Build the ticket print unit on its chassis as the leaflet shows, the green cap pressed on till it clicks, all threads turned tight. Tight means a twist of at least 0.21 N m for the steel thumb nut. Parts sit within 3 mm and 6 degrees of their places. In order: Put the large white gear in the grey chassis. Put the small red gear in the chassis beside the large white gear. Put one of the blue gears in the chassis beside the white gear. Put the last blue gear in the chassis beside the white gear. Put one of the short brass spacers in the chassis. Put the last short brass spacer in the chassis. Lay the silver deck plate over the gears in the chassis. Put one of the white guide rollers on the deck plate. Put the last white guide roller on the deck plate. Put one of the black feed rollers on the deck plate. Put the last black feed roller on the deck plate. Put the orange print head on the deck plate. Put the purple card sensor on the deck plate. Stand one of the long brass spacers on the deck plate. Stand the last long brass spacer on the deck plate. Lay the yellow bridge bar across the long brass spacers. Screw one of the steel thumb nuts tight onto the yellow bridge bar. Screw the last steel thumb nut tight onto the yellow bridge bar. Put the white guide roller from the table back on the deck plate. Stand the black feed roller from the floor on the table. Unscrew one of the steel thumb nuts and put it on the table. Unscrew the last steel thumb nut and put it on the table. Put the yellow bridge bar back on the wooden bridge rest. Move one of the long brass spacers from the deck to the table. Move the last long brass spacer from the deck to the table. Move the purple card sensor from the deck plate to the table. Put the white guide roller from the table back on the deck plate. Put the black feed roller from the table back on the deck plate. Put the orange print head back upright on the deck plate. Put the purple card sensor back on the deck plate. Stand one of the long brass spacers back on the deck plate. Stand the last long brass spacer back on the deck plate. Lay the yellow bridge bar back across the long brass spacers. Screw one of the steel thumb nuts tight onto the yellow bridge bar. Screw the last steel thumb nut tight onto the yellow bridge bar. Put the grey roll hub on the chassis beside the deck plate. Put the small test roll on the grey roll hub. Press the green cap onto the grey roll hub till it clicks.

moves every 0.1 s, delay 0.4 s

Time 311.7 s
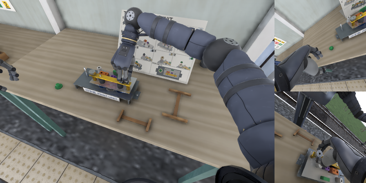C550 R488599351499600499458499409022t515527624i524564625m506565625r490542556l478541551e557557329 L379588335500600500490500401037t515479624i524427625m506427625r490459566l479461560e360560232 E486550

R500501498500528500500e531502496
R500501498500534500500
R500501499500533500500 L500501499
R500500499500521500500
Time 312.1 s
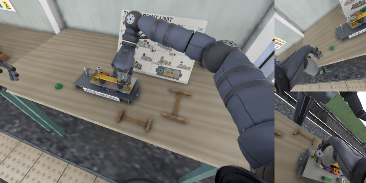C550 R488602351499600500457499410022t515527624i524564625m506565625r490542556l478541551e557558329 L379588335500600500490500401037t515479624i524427625m506427625r490459566l479461560e360560232 E486550

hold
hold
hold
R497500489500500499500t503511497i498493498m500493497r500501500l500501500
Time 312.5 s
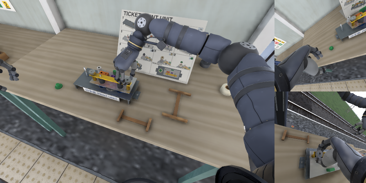C550 R488602351499600500423499437022t514528624i524564625m506565625r490542556l478541551e570559327 L380588335500600500490500401037t515479624i524427625m506427625r490459566l479461560e360560232 E486550

R494499480t501504499i499498499m500498499l500501500e507499498
R490499477500500499500t501501500i501502501m500501501r500499500l500499500e504499499
R485499480t500502499i501507501m500505501r500499500l500499500e500501500
R481500488t498501499i501506501m500506501e493503502
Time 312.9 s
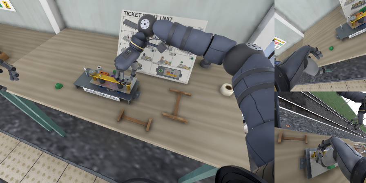C550 R489602351499600500419499442022t514528624i524564625m506565625r490542556l478541551e572559326 L380588335500600500490500401037t515479624i524427625m506427625r490459566l479461560e360560232 E486550

R480500497t497500499i500506500m500506500e489503503
R483501506t496499499i500506500m500505500r500499504l500500503e488502503
R487501512t492499500l501499503
R494501516t489495500m500502500r500499507l501499506
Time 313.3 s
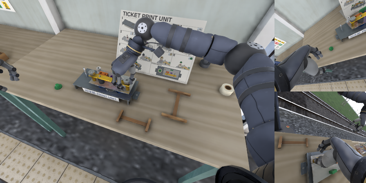C550 R485602345500600500418500443028t517522625i524564625m506565625r490542556l478541551e571558326 L379588335499600500490500401037t515479624i524427625m506427625r490459566l479461560e359560232 E486550

R502502518t489491501
R510503515t491487502r500500504l501499504
R516503509t496486502r500500502l500500502
R518502500t500488502r500500502l500500501
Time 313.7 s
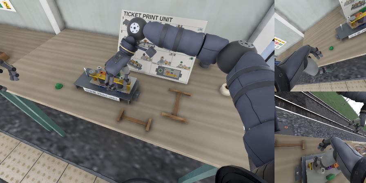C550 R480602345500600500418500443030t522526623i524571625m506571625r490541558l478541553e566558328 L380588335500600500490500401037t515479624i524427625m506427625r490459566l479461560e360560232 E486550

R515500492t503495501l500500501 L500500498
R508500486t505503500
R501501483t505506500 L497502497
R495501484
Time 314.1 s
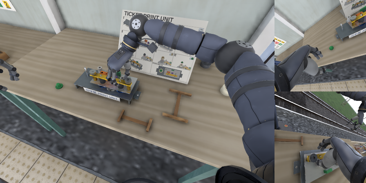C550 R483602351500600500418500443038t509519624i524572625m506573625r490540565l479539559e567558328 L380589335500600500490500401037t515479624i524427625m506427625r490459566l479461560e360560232 E486550

R490500486t502506499e501499500
R485500491t501507499
R481500497t499509499
R481500504t496509499
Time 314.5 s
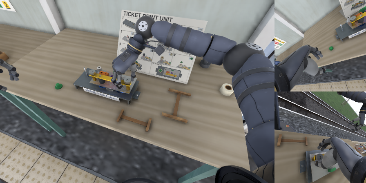C550 R487602347500600500418500442042t513516625i524572625m506573625r490540566l478539560e572559326 L380588335500600500490500401037t515479624i524427625m506427625r490459566l479461560e360560232 E486550

R485501511t492508499
R492501517t490506499
R501502518t488498500
R510502515t491493501
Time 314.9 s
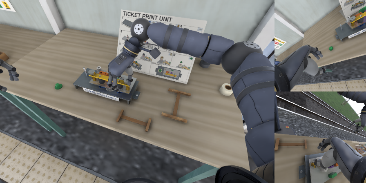C550 R482602344500600500418500443040t522517625i524572625m506573625r490540566l478539560e569558327 L379588335499600500490500401037t515479624i524427625m506427625r490459566l479461560e359560232 E486550

R515502509t493489501
R517502501t498487502
R517502493t502488502 L500501499
R511501486t505492501
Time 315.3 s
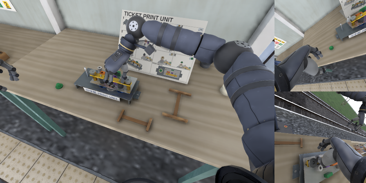C550 R480602349500600500418500443025t516532622i524572625m506573625r490540566l478539560e565558328 L380589335500600500490500401037t515479624i524427625m506427625r490459566l479461560e360560232 E486550

R503500483t506497501e515499496 L498501497
R495500483t505500500 L498501497
R489500486t505503500
R485501491t503505500
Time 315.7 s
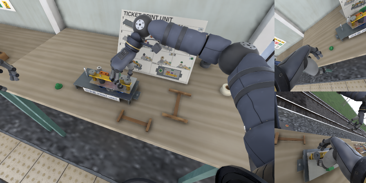C550 R486602350500600500418500442038t508519624i524572625m506573625r490540566l478539560e570559327 L380589335500600500490500401037t515479624i524427625m506427625r490459566l479461560e360560232 E486550

R482501498t500508500
R483501505t497510500
R486501512t493509499
R492501517t491507499
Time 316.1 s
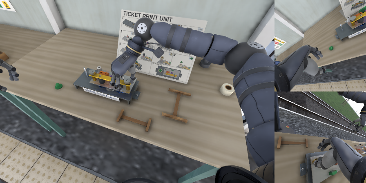C550 R486602345500600500418500442044t515513625i524572625m506573625r490540566l478539560e572558327 L379588335500600500490500401037t515479624i524427625m506427625r490459566l479461560e360560232 E486550

R500501519t489500500
R509503516t487493501
R516503511t489488502
R520503502t493485502
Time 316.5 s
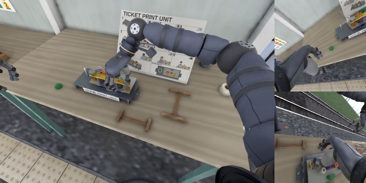C550 R480602345500600500418500443037t527520625i524572625m506573625r490540566l478539560e566558328 L379588335499600500490500401037t515479624i524427625m506427625r490459566l479461560e359560232 E486550

R519503494t499485502 L501500500
R512502487t504490501
R502500483t506495501e514501496 L498501496
R494500483t506502500e507500498 L497502496
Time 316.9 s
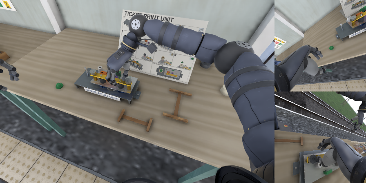C550 R482602351500600500418500442026t510531622i524572625m506573625r490540566l478539560e567558328 L380589335500600500490500401037t515479624i524427625m506427625r490459566l479461560e361560232 E486550

R489500486t505505500e501499500
R485501491t504510500e496502501
R483500498t501511499
R483500505t497512499
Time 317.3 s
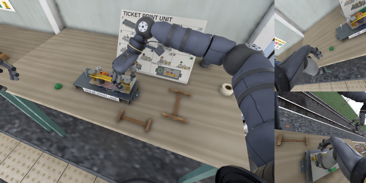C550 R487603347500600500418500442043t510514624i524572625m506573625r490540566l478539560e572559326 L380588335499600500490500401037t515479624i524427625m506427625r490459566l479461560e360560232 E486550

R486501511t493510499
R491501516t491508499
R499501519t486502499
R509502516t488494500
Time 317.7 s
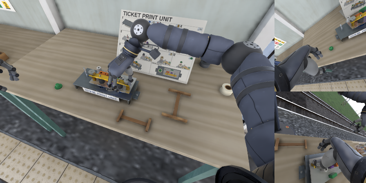C550 R482602344500600500418500443041t522516625i524572625m506573625r490540566l478539560e569558327 L379588335499600500490500401037t515479624i524427625m506427625r490459566l479461560e359560232 E486550

R516503510t490490501
R518502501t495487502
R518502495t501487503 L501500499
R515501496t505490502
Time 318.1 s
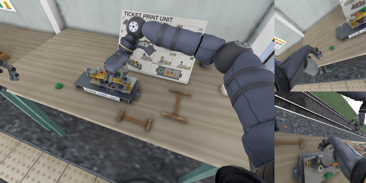C550 R480602349500600500418500443025t518533622i524572625m506573625r490540566l478539560e565558329 L380588335500600500490500401037t515479624i524427625m506427625r490459566l479461560e360560232 E486550

R510500500500498499500t507495501 L498501497
R504500502500486499500t505500500e492499502
R500501501500472500500t504503500e476499506
R498501500500465500500
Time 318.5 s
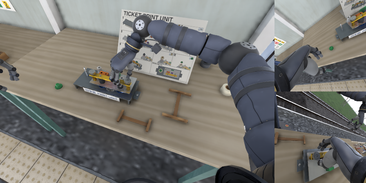C550 R486603350500600500418500442037t506521623i524572625m506573625r490540566l478539560e569559327 L380588335500600500490500401037t515479624i524427625m506427625r490459566l479461560e360560232 E486550

R498501499500467500500t501503500
R498499498500479500500
hold
hold
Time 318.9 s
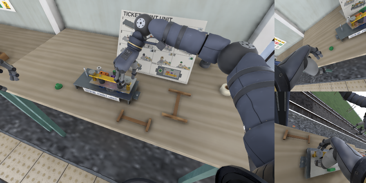C550 R489603351500600500427500431040t513517624i524572625m506573625r490540566l478539560e566558328 L380588335500600500490500401037t515479624i524427625m506427625r490459566l479461560e360560232 E486550

hold
hold
hold
R502501488
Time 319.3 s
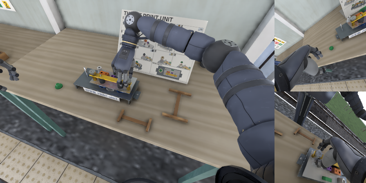C550 R489602351499600500458500409037t515521624i524572625m506573625r490540566l478539560e557558329 L380588335500600500490500401037t515479624i524427625m506427625r490459566l479461560e360560232 E486550

R504501479
R502500478
R496500481e509501499
R489500484e502500500
